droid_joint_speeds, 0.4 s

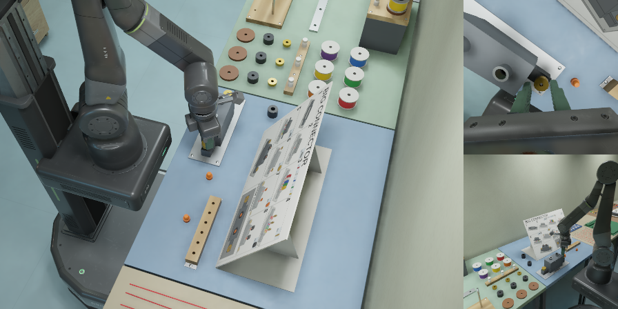R joints -25 14 127 5 38 -18, 304 57 72, 0 6 -100, 63 -77 -5, 31. Torso joints 378. Base. Camera 604 -683 1188, -17 53 -83, 95 30 0

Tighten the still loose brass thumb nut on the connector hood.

[0.00, 0.03, 0.00, 0.00, -0.03, -2.15, 0.72, 0.000, 0.000, 0.000, 0.000]
